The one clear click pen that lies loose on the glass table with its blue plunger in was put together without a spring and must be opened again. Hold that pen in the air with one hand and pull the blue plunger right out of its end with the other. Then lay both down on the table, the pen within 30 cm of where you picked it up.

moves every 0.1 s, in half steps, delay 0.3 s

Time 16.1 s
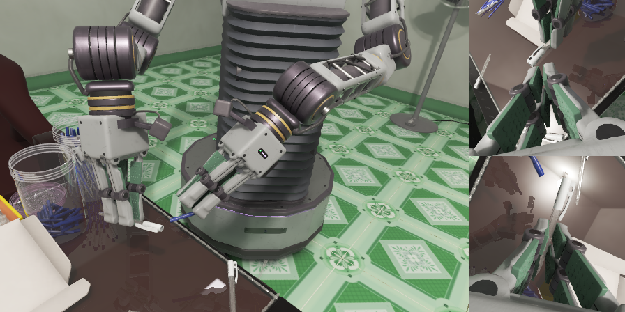C531 R463588346509595471450479416008e442552461 L490582349433563461461515591005e590543452

R493536496526522502500 L492544498510470511500
R494538499520518503500 L494546499508476508500
R496538501514512501500 L496544499505484505500
R496536501508506500500 L498538501501492502500
R498530500 L500528502
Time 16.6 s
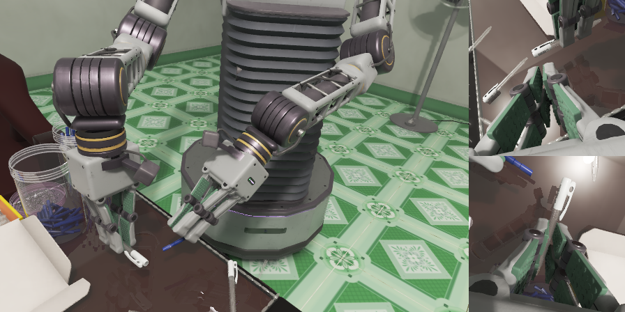C531 R461599345504600493435498424008e449545449 L487595348440562450437502578005e583546456

R500518500 L501518502
R500508502 L501508502
L501500502
hold
R501496502
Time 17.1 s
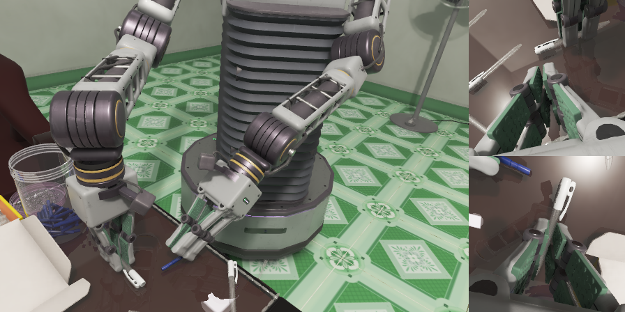C531 R460606344504600497433501426008e452544447 L487603348441562448435501576005e579546457

L501496502
hold
hold
hold
R501494502
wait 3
R502496500500500500514 L501496502500498500516
